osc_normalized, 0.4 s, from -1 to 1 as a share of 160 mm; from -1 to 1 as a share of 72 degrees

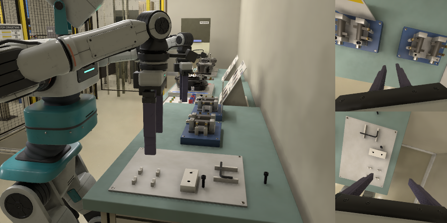R 422 -339 1029, 0 0 -100, 0 -100 0, 128. L 470 296 975, 0 0 -100, 24 -97 0, 34. Base. Camera 510 -983 1282, -8 96 -28, 100 9 0

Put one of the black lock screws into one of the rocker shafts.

[0.000, 0.000, 0.000, 0.000, 0.000, 0.000, -1.00, 0.000, 0.000, 0.000, 0.000, 0.000, 0.000, 0.47, 0.228, 0.021, 0.155]
